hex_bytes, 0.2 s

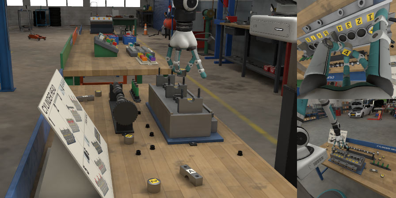R 129 239 1306, 0 99 13, -90 5 -43, 29, tips 0 -22 145, 98 -32 142, 13 18 145, -13 19 146, -98 -32 142. Base. Camera 466, 0 26 96, 100 -1 0

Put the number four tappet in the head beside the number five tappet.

71B7BB9D67F27F278BE8A800800800800800800800800800800800800800800800800800800
